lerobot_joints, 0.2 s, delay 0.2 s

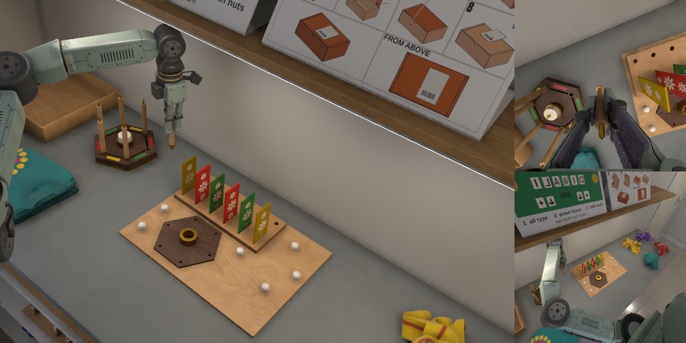R joints -47 112 89 79 68 95 -12, 796 52 163, 0 0 -100, -36 -93 0, 11. Torso joints 609. Base. Camera -28 -775 1025, 63 41 -66, 61 -79 9
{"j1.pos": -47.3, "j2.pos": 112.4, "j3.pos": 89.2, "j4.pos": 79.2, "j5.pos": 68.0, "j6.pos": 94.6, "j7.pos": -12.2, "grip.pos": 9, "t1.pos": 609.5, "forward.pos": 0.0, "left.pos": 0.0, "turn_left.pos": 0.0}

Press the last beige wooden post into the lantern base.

{"j1.pos": -54.2, "j2.pos": 110.3, "j3.pos": 90.5, "j4.pos": 77.9, "j5.pos": 70.2, "j6.pos": 93.8, "j7.pos": -7.0, "grip.pos": 0, "t1.pos": 609.4, "forward.pos": 0.1, "left.pos": 0.0, "turn_left.pos": 0.0}
